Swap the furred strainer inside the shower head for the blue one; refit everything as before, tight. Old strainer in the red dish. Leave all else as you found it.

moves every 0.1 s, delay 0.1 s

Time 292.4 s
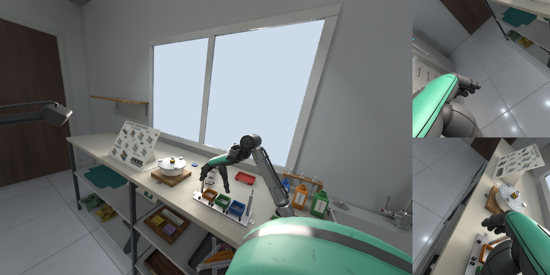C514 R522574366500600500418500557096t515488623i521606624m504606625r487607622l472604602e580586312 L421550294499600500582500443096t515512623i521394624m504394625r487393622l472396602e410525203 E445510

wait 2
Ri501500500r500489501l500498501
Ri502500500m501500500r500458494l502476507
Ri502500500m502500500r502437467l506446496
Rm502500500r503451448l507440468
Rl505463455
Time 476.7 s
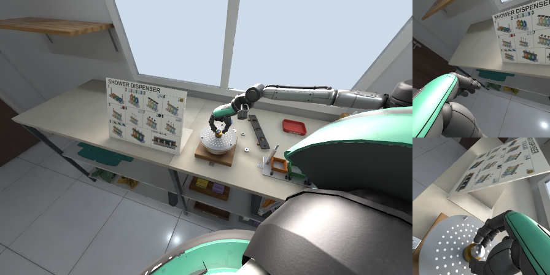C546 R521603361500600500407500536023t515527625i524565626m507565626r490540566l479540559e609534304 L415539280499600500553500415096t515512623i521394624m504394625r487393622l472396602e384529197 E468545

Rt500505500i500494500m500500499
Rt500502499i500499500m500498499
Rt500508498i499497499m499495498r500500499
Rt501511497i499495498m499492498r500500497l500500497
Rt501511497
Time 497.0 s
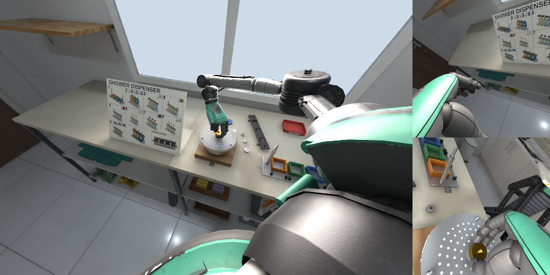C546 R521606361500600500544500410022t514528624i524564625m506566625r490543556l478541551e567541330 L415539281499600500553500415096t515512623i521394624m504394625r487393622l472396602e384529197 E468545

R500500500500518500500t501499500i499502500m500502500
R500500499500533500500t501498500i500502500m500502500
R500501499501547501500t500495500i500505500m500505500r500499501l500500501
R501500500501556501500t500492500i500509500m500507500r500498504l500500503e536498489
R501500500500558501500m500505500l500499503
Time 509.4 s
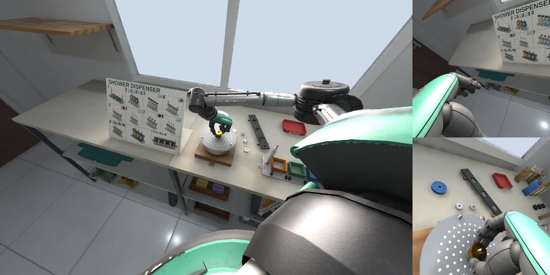C546 R521606361500600501591500542022t515527624i524563625m506565625r490540564l479540557e578545326 L415539280499600500553500415096t515512623i521394624m504394625r487393622l472396602e384529197 E468545

R499499499500487500500r500500497l501501498
R499499499500472500500t501517495i498491497m500489496l501501498
R500500499499457500500i498490496r500500497l500500498
R500500499499446500500l500500498
R500499498500442500500r500501497l500500498
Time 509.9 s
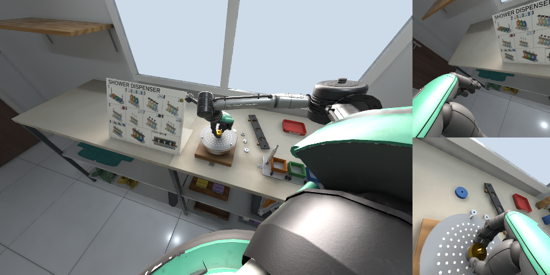C546 R521606361500600500563500577022t516527624i524563625m507565625r490540560l479540554e585543323 L415539280499600500553500415096t515512623i521394624m504394625r487393622l472396602e384529197 E468545

R500499498500442500500
R500499498500442500500i499491497l500501498
R501499498500443501500r499501499
R501500497500445501500
R501500498500450501500
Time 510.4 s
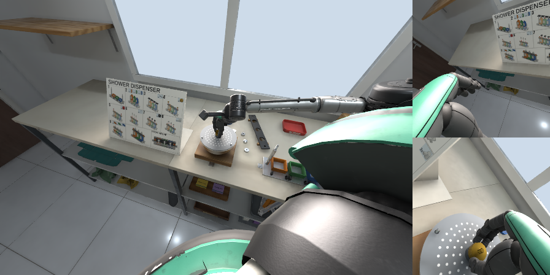C546 R521606361501600500469501595022t516528624i524563625m507565625r490541557l478541551e605537309 L415539280499600500553500415096t515512623i521394624m504394625r487393622l472396602e384529197 E468545

R501499499500455501500r500501499
R502499499500459501500
R502499500500461501500
R502500500500461500500
R502500501500459500500
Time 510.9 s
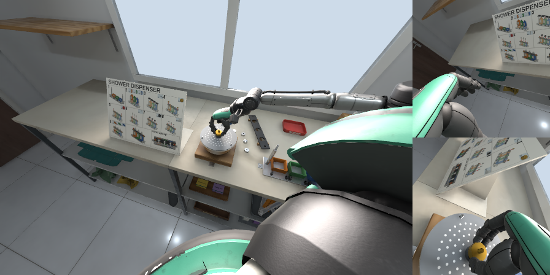C546 R521606361500600500412500548022t516528624i524563625m507565625r490542556l478542551e610534304 L415539280499600500553500415096t515512623i521394624m504394625r487393622l472396602e384529197 E468545

R502500501500456500500
R502500501499452500500e479505523
R502500501499447500500
R502500502499443499500
R502500501499442499500
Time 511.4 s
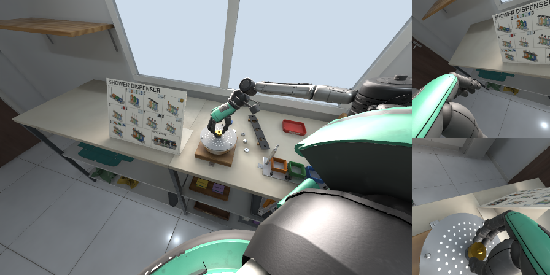C546 R521606361500600501405500468022t517528624i524563625m507565625r490542556l478542551e601537313 L415539281499600500553500415096t515512623i521394624m504394625r487393622l472396602e384529197 E468545

R502500501499442499500
R502500502499442499500
R501500502499442499500e453503522
R501500502500442499500
R501499502500442499500t499517495r500501500
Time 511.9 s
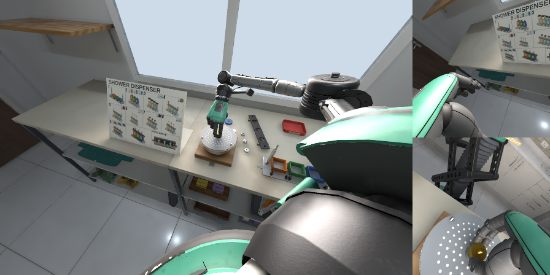C546 R521606361499600500476500403021t517528624i524563625m507565625r490542556l478542551e580541326 L415539280499600500553500415096t515512623i521394624m504394625r487393622l472396602e384529197 E468545

R500499502500442498500
R500499502500456498500e479496506
R500499501500477498500
hold
hold
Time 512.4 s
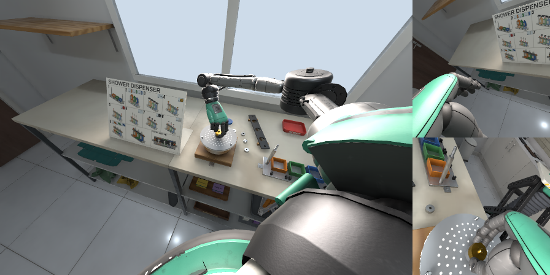C546 R521605361500600500545500411022t516528624i524563625m507565625r490543556l478542551e568540330 L415539280499600500553500415096t515512623i521394624m504394625r487393622l472396602e384529197 E468545

hold
R500499501500502500500t500512497i498493498m499492497
R500499500500505500500t500503499i500498499m500498499
R500500500500511500500t500499500i500501500m500501500
R500500500500520500500t500499500i500501500m500501500
R500500500500535500500t501499500i500502500m500501500
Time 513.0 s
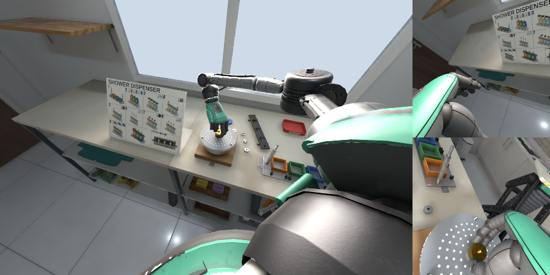C546 R521605361500600500539500408024t515526624i525564625m507566626r490543556l478542551e568540330 L415539280499600500553500415096t515512623i521394624m504394625r487393622l472396602e384529197 E468545

R500500500500548500500t501498500i500502500m500502500e525500492
R501500500500555501500t500494500i500508500m500506499r500499502l500499501
R501499500501557501500t500492500i499511500m500509499l500499503
R501499499500558501500t499495501i499508500m500506500r500498506l500499503
R501500498500558501500r500499504l501499505
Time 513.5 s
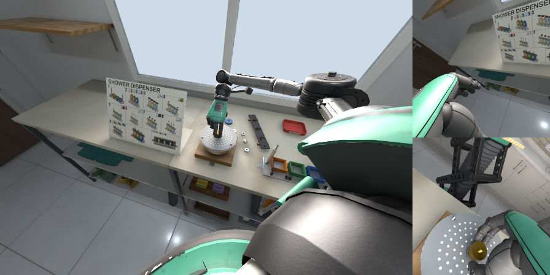C546 R522605361501600500461500408038t515521624i524572625m507574625r490542558l478541552e581541325 L415539280499600500553500415096t515512623i521394624m504394625r487393622l472396602e384529197 E468545

R501500499500557501500m500499500l500499503e545489472
R500499499501557501500i500499500r500500502l500500503
R499499499501557501500r500500502l500500502
R500500498501556501500r500500502
R500500498501551501500r500500502l501500501
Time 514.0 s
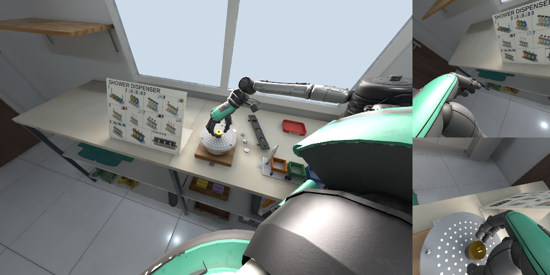C546 R521606361501600500402501483042t515518625i524575625m507575625r490541563l478540558e602537312 L415539281499600500553500415096t515512623i521394624m504394625r487393622l472396602e384529197 E468545

R499499498501545501500r500500502l501500501
R498499499501540502500
R498499499500538501500r500499501l500499501
R498500499500539501500
R499500500500541500500
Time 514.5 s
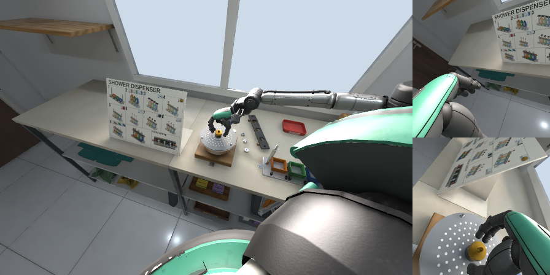C546 R521606361500600500418500557042t515518625i524575625m507575625r490541566l479539559e610534303 L415539280499600500553500415096t515512623i521394624m504394625r487393622l472396602e384529197 E468545

R499499500500543500500
R499499501500549500500
R499500502500554500500
R499500502501557500500e466512532
R499500502500558499500
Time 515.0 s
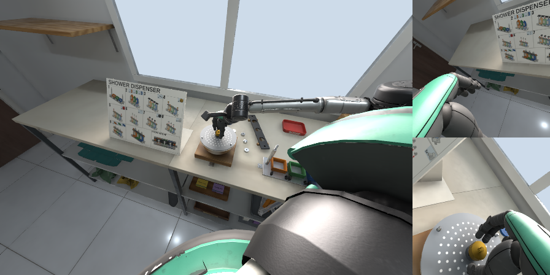C546 R521606361499600500484500599042t515518625i524575625m507575625r490540566l479539560e605537309 L415539281499600500553500415096t515512623i521394624m504394625r487393622l472396602e384529197 E468545

R500499502500558499500
R500500501499558499500
R501500501500558499500e454513524
R500500500499553499500
R500500499499534498500
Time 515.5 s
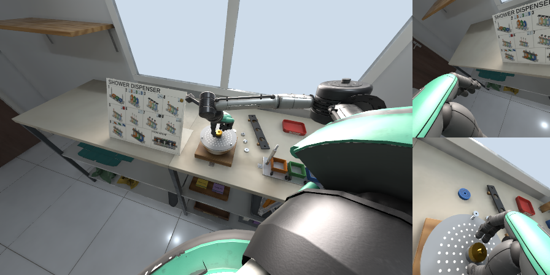C546 R521606361499600501574500567042t515518625i524575625m507575625r490540566l479539560e584543323 L415539280499600500553500415096t515512623i521394624m504394625r487393622l472396602e384529197 E468545

R500500499
hold
R501499499500500500500
hold
R500500500
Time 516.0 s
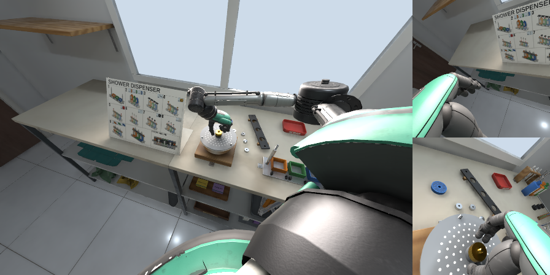C546 R521605361500600500591500542042t515518625i524575625m507575625r490540566l479539560e578545326 L415539280499600500553500415096t515512623i521394624m504394625r487393622l472396602e384529197 E468545

Rt500502499
Rt500506499i500496500m499495500
hold
Rt500504500i500495500m500495500
Rt500503500i500496500m500495500
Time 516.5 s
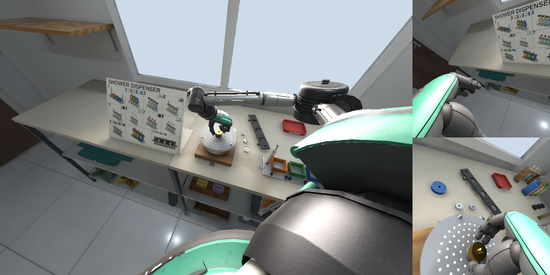C546 R521605361500600500591500542034t515523624i524572625m506572625r490540566l479539560e578545326 L415539280499600500553500415096t515512623i521394624m504394625r487393622l472396602e384529197 E468545

Ri500496500m500495500
Rt500503500i500496500m500495500
Rt500503500i500496500m501500500
Rt500500501i500496500m500501500
Rt500498500i500495500
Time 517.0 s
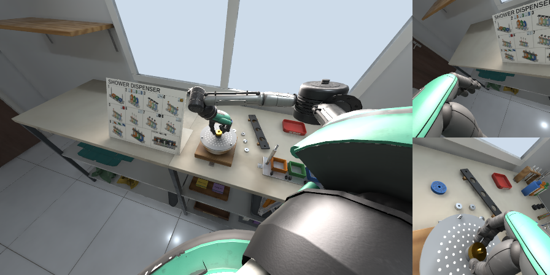C546 R521605361500600500591500542026t515526624i524565625m507568626r490540566l479539560e578545326 L415539280499600500553500415096t515512623i521394624m504394625r487393622l472396602e384529197 E468545

Rt500504499i500499500m500497499
Rt501512497i499496498m500493498r500501498l500501498
Ri499496498r500500497l501500497
R500500500500495500500t501512497i499494498m499494498r500500497l501501497
R500500500500486500500t501513497m499493498r500500497l501501497
R500499499500472500500i499493499r500500497
R500499499500457500500t500514496i499493498m500493497r500500497l500500498
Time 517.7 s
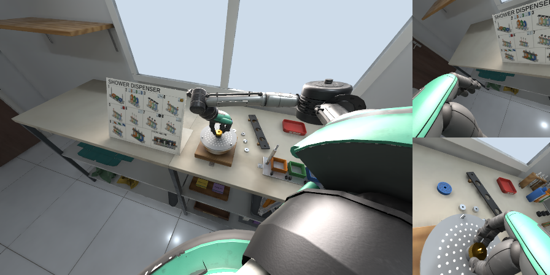C546 R521605361500600500585499553022t516528624i524564625m506566625r490540562l479540556e579545325 L415539280499600500553500415096t515512623i521394624m504394625r487393622l472396602e384529197 E468545

R500500499500446500500m500492497r500500497l500500498
R500500499500443500500t500516496i499492498l500500498
R501499498500442500500t500518495i499492498m500491497r500501497l500501498
R501499498499442500500t500519494l500501498
R501500499499444501500i498491497
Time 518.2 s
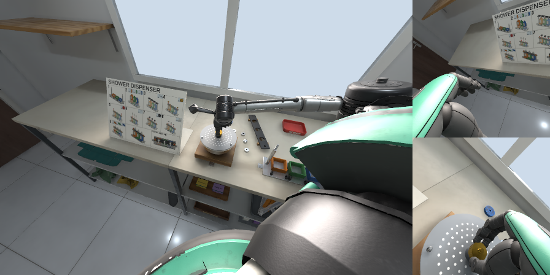C546 R521605361501600500508500600022t516528624i524564625m506566625r490541558l479541552e598539315 L415539280499600500553500415096t515512623i521394624m504394625r487393622l472396602e384529197 E468545

R501500499500446501500m500490496r499501499l500501499
R502500499500450501500
R502500500500455501500
R502500501500459501500t500517495r500502499
R502500501500461501500
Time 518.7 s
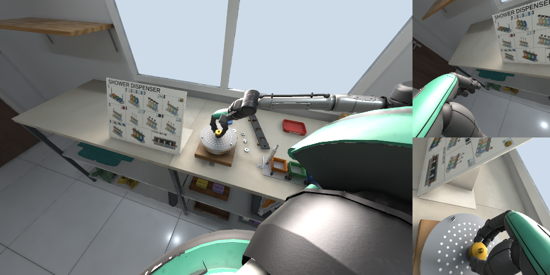C546 R521605361500600500428500570022t516529624i523564625m506566625r490542556l478542551e610534304 L415539280499600500553500415096t515512623i521394624m504394625r487393622l472396602e384529197 E468545

R502500501500462500500
R502500502499459500500
R502500502499456500500
R502500502499452500500e478506524
R501500502499447499500
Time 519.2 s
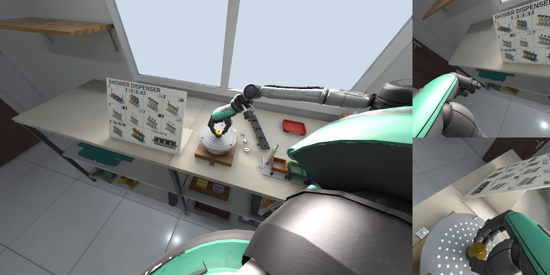C546 R521605361500600501400500504022t516529624i523564625m506566625r490543556l478542551e607535307 L415539280499600500553500415096t515512623i521394624m504394625r487393622l472396602e384529197 E468545

R501500502499443499500t498517494
R501501502499442500500
R501500502499442499500e454508530
R500500502499442499500
R500500502499442498500
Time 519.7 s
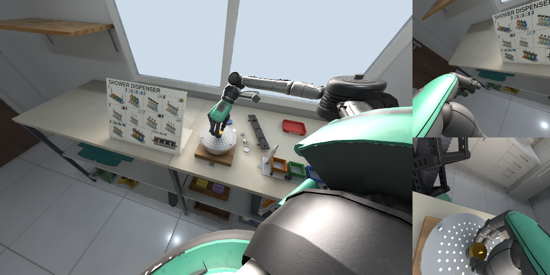C546 R522605361499600501441500419022t515529624i523564625m506566625r490543556l478542551e589540321 L415539280499600500553500415096t515512623i521394624m504394625r487393622l472396602e384529197 E468545

R499500501499442498500e455501518
R499499501500442498500
R499499501500442499500
R499499501499456499500
R499499500499478498500
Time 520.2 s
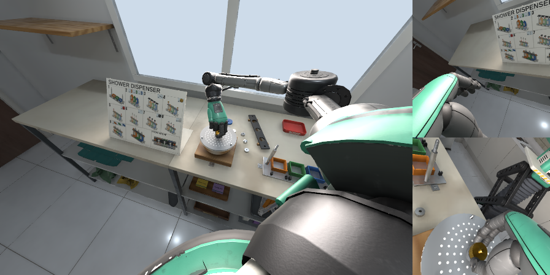C546 R522605361499600500535501406022t514528624i523563625m506566625r490543556l478542551e570541329 L415539281499600500553500415096t515512623i521394624m504394625r487393622l472396602e384529197 E468545

hold
hold
R500499500500502500500t500513497i500494499m500493498
R500499500500504500500t500504499i500498499m500498499
R500500500500511500500t500499500i500501500m500501500
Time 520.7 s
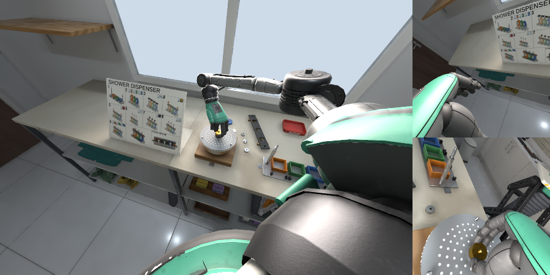C546 R522605361500600500543499410022t514528624i524563625m506566625r490543556l478542551e567541330 L415539280499600500553500415096t515512623i521394624m504394625r487393622l472396602e384529197 E468545

R500500500500519500500t500499500i499502500m500501500
R500500500501535500500t500498500i499502500m500501500e515499496
R500500499501548501500t500498500i500502500m500502500
R501500499500556501500t501494500i500507500m500506500r500499502l500499501
R501500499500557501500t501493500i500510500m500507499r500498504l500498504
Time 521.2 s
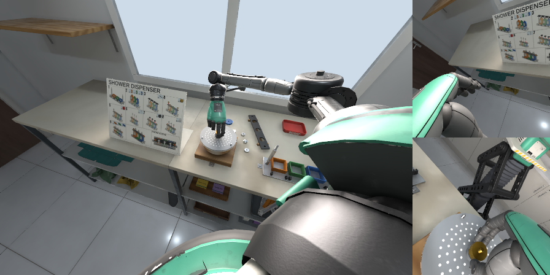C546 R522606361500600500490500400029t514525624i524568625m506570625r490543556l478542551e573541328 L415539281499600500553500415096t515512623i521394624m504394625r487393622l472396602e384529197 E468545

R501500500500557501500i500508500m500505500r500496505l501497504e544494481
R500499499500557501500i500503500r500499506l501499505
R500500499500557501500r500500504
R500499499501557501500i500499500m500499500r500501503l500500503
R500500499501557501500r500500502
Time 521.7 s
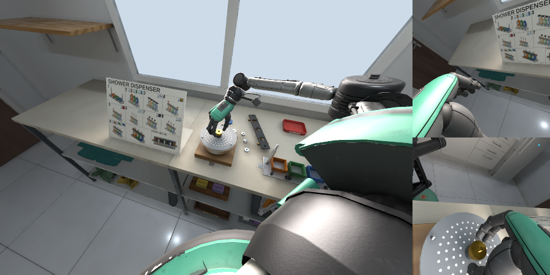C546 R522605361501600499411500454042t515519624i523576625m506576625r490541563l479539557e594538318 L415539280499600500553500415096t515512623i521394624m504394625r487393622l472396602e384529197 E468545

R500499498501556501500r500500502l500500502
R500499498501551501500
R499499498501545501500
R498499499500540501500r500499501
R498500499500538501500
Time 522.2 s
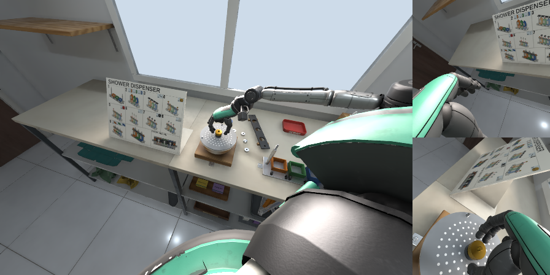C546 R522605361501600500408501540042t515519624i523575625m506575625r490541565l478539559e609534305 L415539280499600500553500415096t515512623i521394624m504394625r487393622l472396602e384529197 E468545

R498500499500539501500
R499500499500541500500
R499499500500544500500
R499499501500549500500
R499500502501554500500e475507527
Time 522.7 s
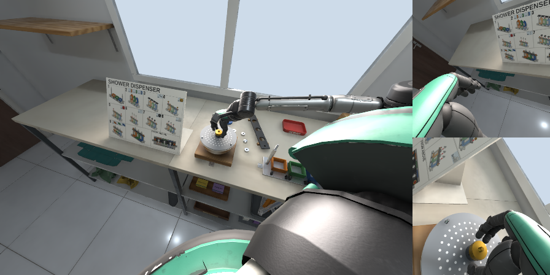C546 R521605361500600499457500590042t515519624i523575625m506575625r490540566l478539559e609534305 L415539280499600500553500415096t515512623i521394624m504394625r487393622l472396602e384529197 E468545

R499500502501557499500
R499499503501558499500
R500501501500558499500
R500500501499558499500
R501500501499558499500
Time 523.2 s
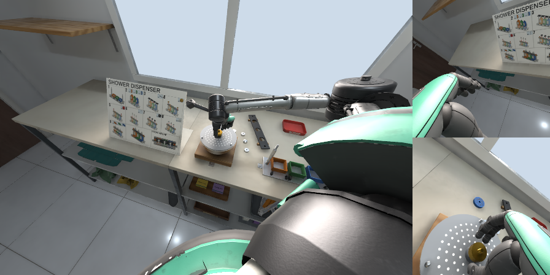C546 R521605361499600501551500586042t515519624i523575625m506575625r490540566l478539559e593540319 L415539280499600500553500415096t515512623i521394624m504394625r487393622l472396602e384529197 E468545

R501500500499553499500
R500500499499534499500
hold
hold
hold
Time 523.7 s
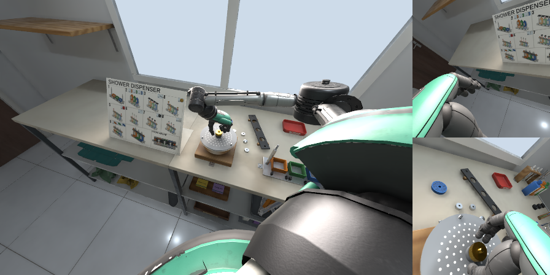C546 R521605361500600500591500542042t515519624i523575625m506575625r490540566l478539559e578545326 L415539280499600500553500415096t515512623i521394624m504394625r487393622l472396602e384529197 E468545

Rt500504501i500495500m500495500
hold
Rt500504500i500495500m500495500
Rt500505500i500495500m500495500
Rt500505500i500495500m500495500
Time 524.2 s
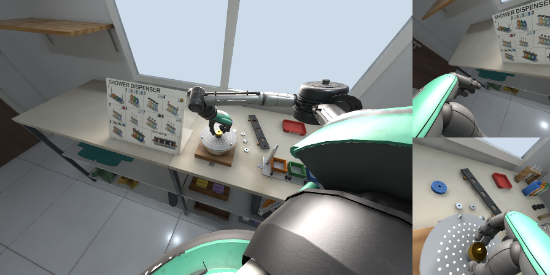C546 R521605361500600500591500542032t515523624i523570625m506570625r490540566l478539559e578545326 L415539280499600500553500415096t515512623i521394624m504394625r487393622l472396602e384529197 E468545

Rt500504500i500495500m500495500
Rt500505500i500495500m500499500
Rt500502500i500499500m500499500
Rt500509498i500497499m500495498r500500499l501500499
Rt501515496i499494498m500492497r500500497l501500497
R500500500500495500500
R500500500500487500500t501515496i499492498m500491497r500500497l501500497
